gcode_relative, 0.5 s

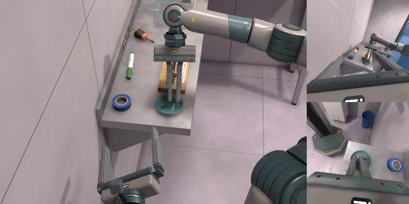R 584 239 41, -46 26 -85, 50 87 0, 14. L 378 469 171, 92 -38 -7, -32 -86 41, 128. Camera -264 670 1014, 64 -27 -72, -43 -90 -4

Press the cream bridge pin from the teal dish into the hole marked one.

T1 G91 G1 X0.0 Y-0.2 Z-4.4 A0.2 B0.1 C0.0 S14.2
